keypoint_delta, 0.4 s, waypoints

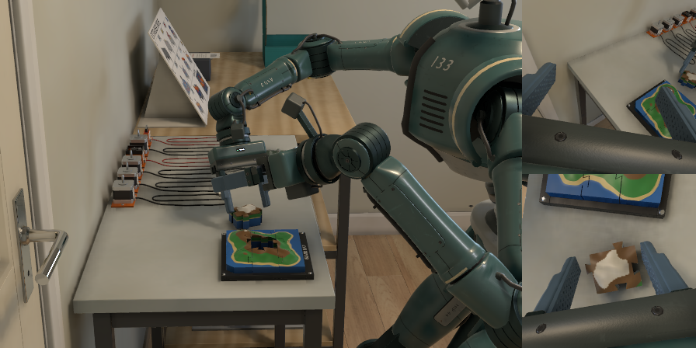R -24 627 1489, 21 85 -48, -92 1 -38, 67. L -18 427 1117, -72 40 57, 65 10 76, 110. Base. Camera 673, 0 35 94, 100 0 0

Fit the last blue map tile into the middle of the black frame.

R500508501500498498500498498 L501500500498499500499500500 B500500500
